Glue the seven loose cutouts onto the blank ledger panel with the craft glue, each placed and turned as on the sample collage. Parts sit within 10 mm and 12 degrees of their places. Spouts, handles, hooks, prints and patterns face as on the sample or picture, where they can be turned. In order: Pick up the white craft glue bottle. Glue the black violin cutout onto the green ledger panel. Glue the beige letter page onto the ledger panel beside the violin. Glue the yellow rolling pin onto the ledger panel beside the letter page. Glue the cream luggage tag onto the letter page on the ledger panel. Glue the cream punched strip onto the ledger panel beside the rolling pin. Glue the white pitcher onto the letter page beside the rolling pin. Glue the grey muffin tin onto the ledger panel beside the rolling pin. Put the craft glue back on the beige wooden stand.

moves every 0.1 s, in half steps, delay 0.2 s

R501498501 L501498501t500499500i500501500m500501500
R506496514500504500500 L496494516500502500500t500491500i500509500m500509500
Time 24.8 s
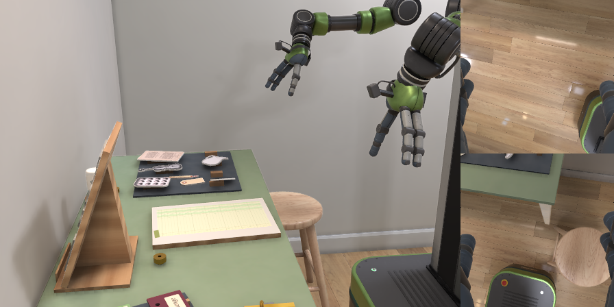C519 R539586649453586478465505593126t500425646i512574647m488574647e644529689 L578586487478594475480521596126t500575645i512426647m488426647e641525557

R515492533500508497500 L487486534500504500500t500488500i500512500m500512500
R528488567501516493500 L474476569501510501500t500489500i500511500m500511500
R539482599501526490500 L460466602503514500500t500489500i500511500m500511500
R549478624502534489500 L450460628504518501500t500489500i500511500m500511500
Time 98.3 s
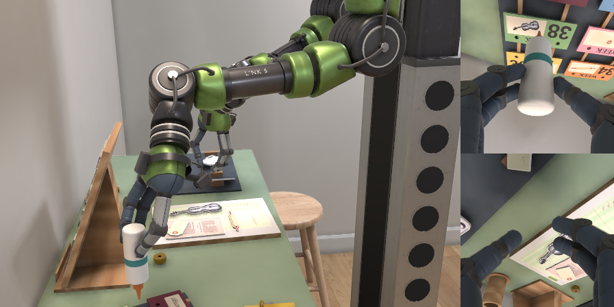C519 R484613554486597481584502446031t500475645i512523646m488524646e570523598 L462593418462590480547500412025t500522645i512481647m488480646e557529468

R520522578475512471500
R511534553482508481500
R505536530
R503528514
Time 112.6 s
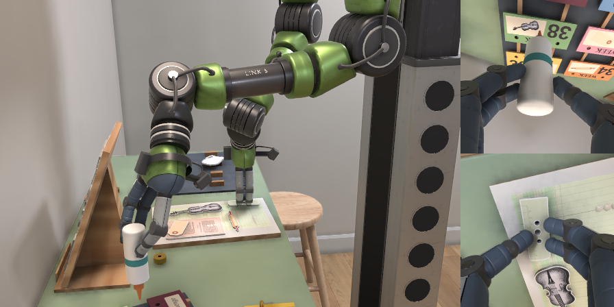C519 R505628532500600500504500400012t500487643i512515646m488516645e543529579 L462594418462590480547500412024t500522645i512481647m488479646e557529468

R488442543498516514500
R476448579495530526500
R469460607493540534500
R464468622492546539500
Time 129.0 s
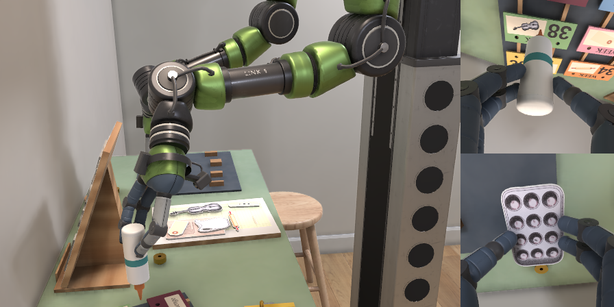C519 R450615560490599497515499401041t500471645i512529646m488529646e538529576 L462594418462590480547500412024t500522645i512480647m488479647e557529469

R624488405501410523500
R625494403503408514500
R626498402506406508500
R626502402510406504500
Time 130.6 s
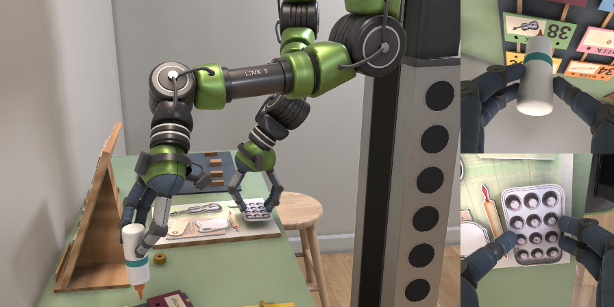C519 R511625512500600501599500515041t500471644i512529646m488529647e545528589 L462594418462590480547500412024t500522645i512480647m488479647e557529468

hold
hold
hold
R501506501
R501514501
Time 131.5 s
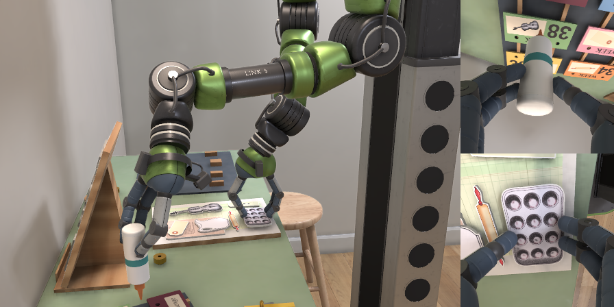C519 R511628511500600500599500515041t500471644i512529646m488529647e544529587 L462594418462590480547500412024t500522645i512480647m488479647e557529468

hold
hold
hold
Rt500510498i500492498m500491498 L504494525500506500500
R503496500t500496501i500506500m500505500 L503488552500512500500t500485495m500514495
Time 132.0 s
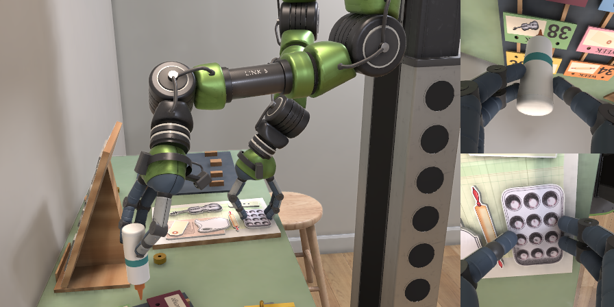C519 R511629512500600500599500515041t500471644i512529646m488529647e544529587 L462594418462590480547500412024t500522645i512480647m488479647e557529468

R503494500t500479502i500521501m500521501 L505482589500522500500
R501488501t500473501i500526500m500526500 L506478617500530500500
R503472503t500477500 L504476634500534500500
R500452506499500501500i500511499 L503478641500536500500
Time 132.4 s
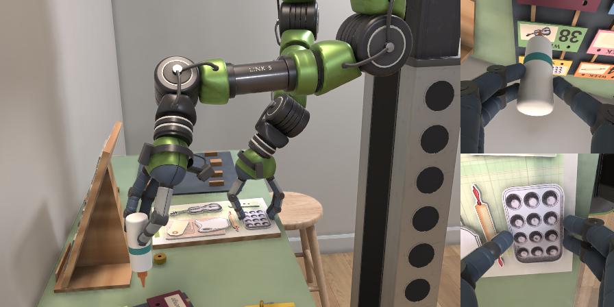C519 R511628511500600500599500515072t500455647i512544648m488544648e544529587 L462591429460590484538500407024t500522645i512481647m488479647e562529470

R497430527493500505500 L500480644500536500500
R492412553489500509500 L499484646501534499500
R491404584484500515500m500501500 L497486647501534499500
R487402602481500518500 L494488647501534499500
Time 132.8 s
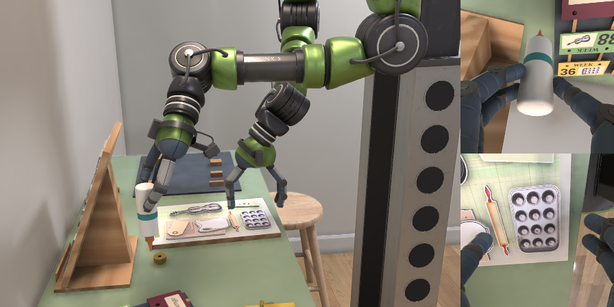C519 R511618515498600498599502515094t500444646i512555647m488555647e546527595 L462588452458590491519499402024t500522645i512481647m488479647e568529468

R486404610478500521500 L494488647503534500500
R487410605480500519500 L493490646503532500500
R491426587482500516500 L493490646503532500500
R493446564488500513500 L491490645503532500500
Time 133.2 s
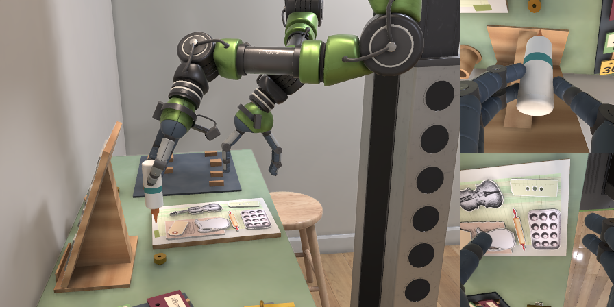C519 R508605529490599488598512514094t500443646i512555647m488555647e551522613 L461587473458591498503499400024t500522645i512481647m488479647e567529467

R496468537 L486490645501532501500
R498484517496500504500 L479492641501530501500
L464490639501528501500
L447490631501524501500
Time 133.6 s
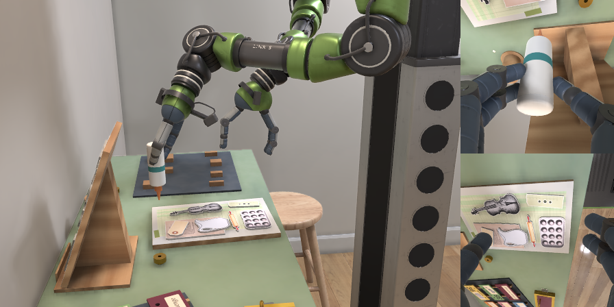C519 R507596539483597481597519513094t500443646i512555647m488555647e558514627 L459585497458590506486499401024t500522645i512481647m488479647e561529468

L422488613
L400488590
L383486555501498501500
L375488520501494501500
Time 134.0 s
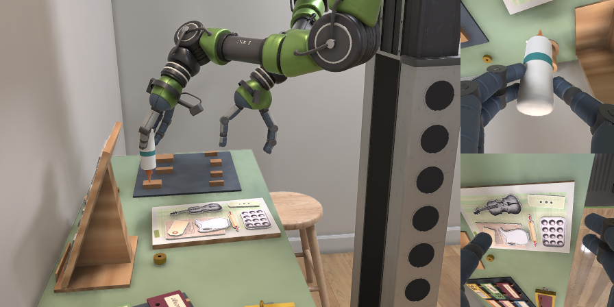C519 R507596539483597481597520513094t500443646i512555647m488555647e559513628 L450584517458590511474499403024t500522645i512481647m488479647e550528476

L375492485501490501500
L385498462500488500500
L415514459500490500500
L449528469
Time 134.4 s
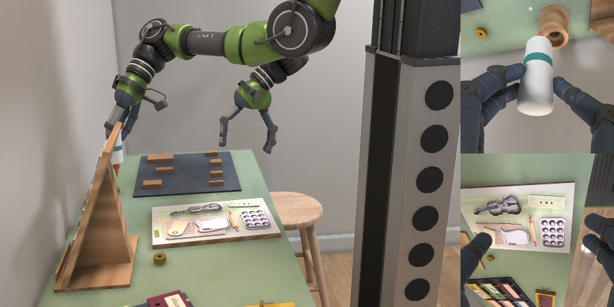C519 R507596539483597481597520513094t500443646i512555647m488555647e559513628 L430583521458590510477500403024t500522645i512481647m488479647e532523486

L478526482501496501500
hold
L500504497
hold
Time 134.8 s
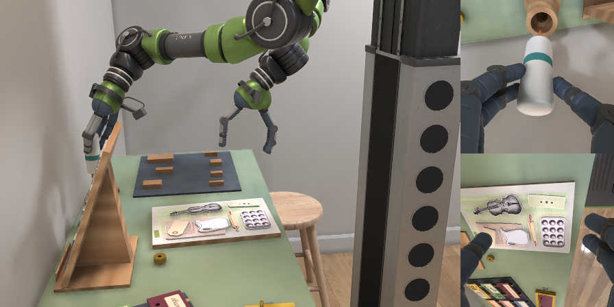C519 R507596539483597481597520513094t500443646i512555647m488555647e559513628 L421587516458590508481500402024t500522645i512481647m488479647e523519489

hold
hold
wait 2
R504500496
L503498497
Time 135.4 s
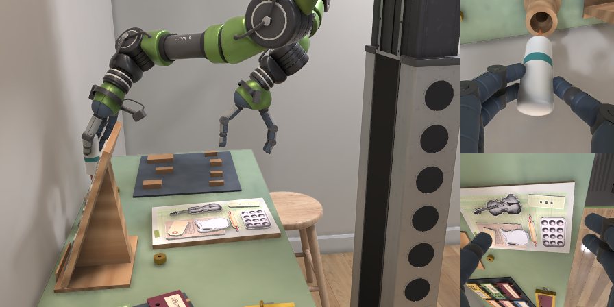C519 R507596539483597481597520513094t500443646i512555647m488555647e559513628 L420587516457590508481500402024t500522645i512481647m488479647e522519489

hold
hold
hold
L501516499
L500538497
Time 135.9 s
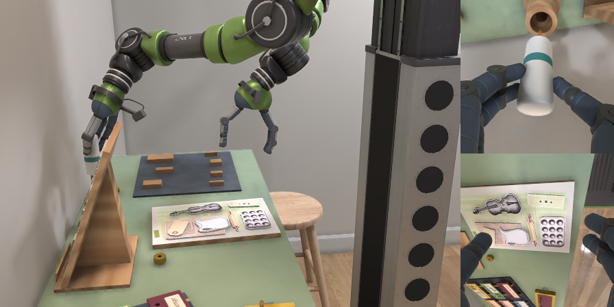C519 R507596539483597481597520513094t500443646i512555647m488555647e558513628 L420587516457590508481500402024t500522645i512481647m488479647e522519489

L500558497
R501498499 L498568496
L501572496
L503568497
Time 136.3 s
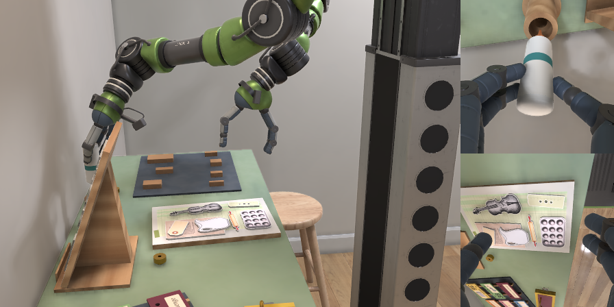C519 R507596539483597481597520513094t500443646i512555647m488555647e558513628 L420595516457590508481500402024t500522645i512481647m488479647e520518490

L504558498
L503542500
L504526498
hold
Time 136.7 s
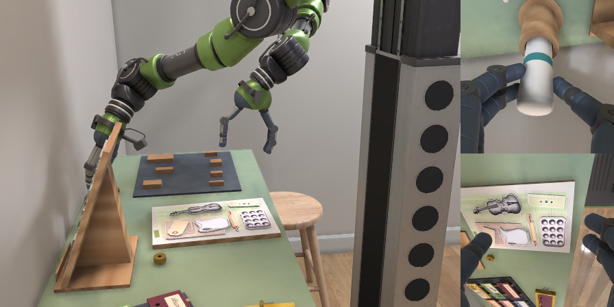C519 R507596539483597481597520513094t500443646i512555647m488555647e559513628 L420605516457590508481500402024t500522645i512481647m488479647e516515492

L503504497
hold
hold
hold
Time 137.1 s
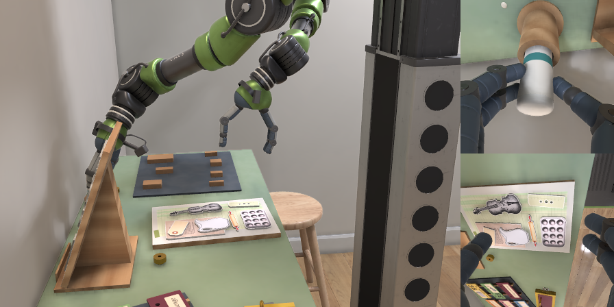C519 R507596539483597481597520513094t500443646i512555647m488555647e558513628 L420607516457590508481500402024t500522645i512481647m488479647e513514493

Lt500492498i500506498m500507498
Lt500501500i500501500m500501500
Lt500501500i500499500m500498500
Lt500502500i500497500m500497500
Lt500503500i500496500m500496500
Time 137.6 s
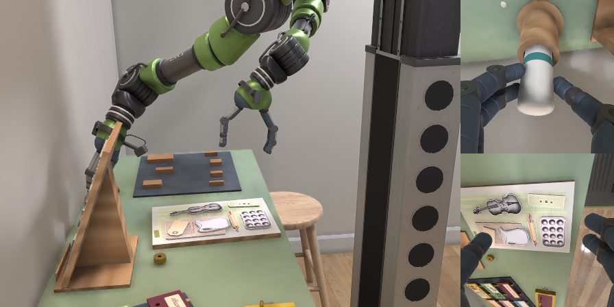C519 R507596539483597481597520513094t500443646i512555647m488555647e559513628 L420607516457590508481500402028t500524645i512480647m488478647e513513493

Lt500508500i500490500m500492500
Lt500511500i500488500m500489500
Lt500508500m500491500
hold
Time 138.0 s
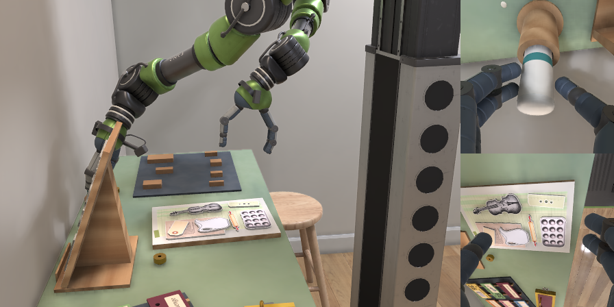C519 R507596539483597481597520513094t500443646i512555647m488555647e559513628 L420607516457590508481500402042t500531646i512471647m488471647e513513493

hold
L504488498
L507468498
L511444500
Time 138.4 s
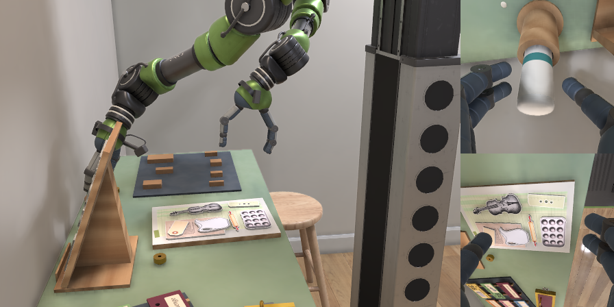C519 R507596539483597481597520513094t500443646i512555647m488555647e559513628 L420607516457590508481500402052t500535645i512466647m488466647e513513493

L517420502
L523404508
L528396517
L528404520
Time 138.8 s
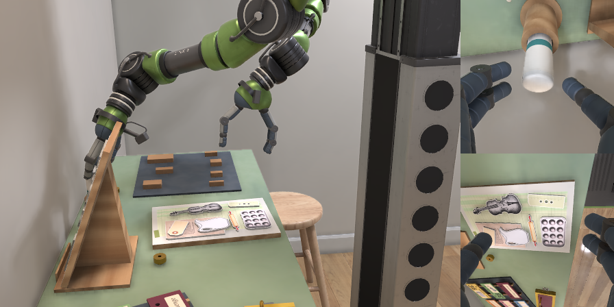C519 R507596539483597481597520513094t500443646i512555647m488555647e559513628 L422596516457590508481500402052t500535645i512466647m488466647e521519490

L523420519
L518446513
L512468508
hold
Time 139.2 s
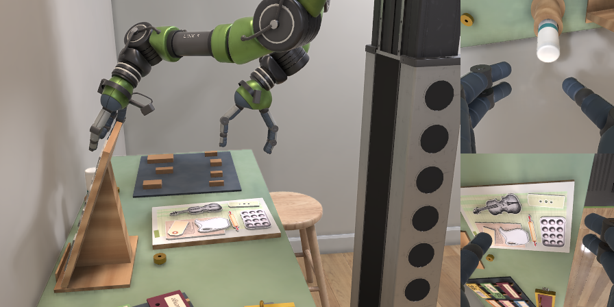C519 R507596539483597481597520513094t500443646i512555647m488555647e559513628 L425584519457590508481500402052t500535645i512466647m488466647e526521489

hold
hold
hold
hold
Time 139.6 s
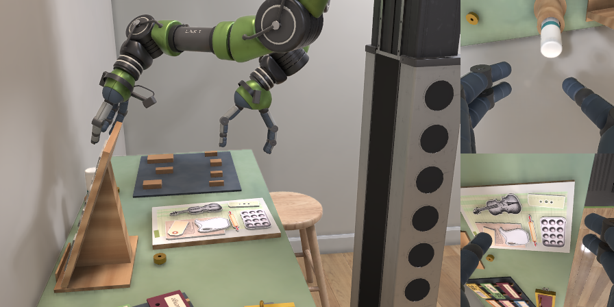C519 R507596539483597481597520513094t500443646i512555647m488555647e559513628 L426581520457590508481500402052t500535645i512466647m488466647e527521488

hold
hold
hold
hold
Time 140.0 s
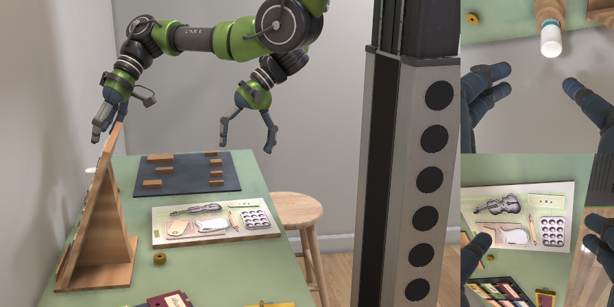C519 R507596539483597481597520513094t500443646i512555647m488555647e559513628 L426581520457590508481500402052t500535645i512466647m488466647e527521488

hold
hold
hold
hold
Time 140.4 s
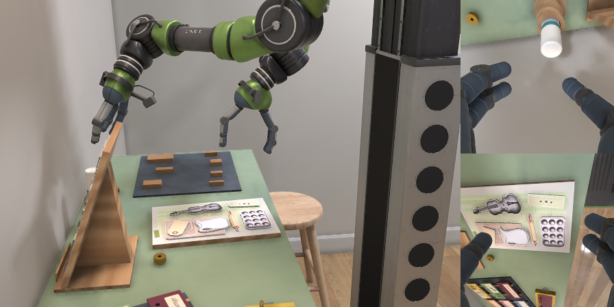C519 R507596539483597481597520513094t500443646i512555647m488555647e559513628 L426581520457590508481500402052t500535645i512466647m488466647e527521488

done
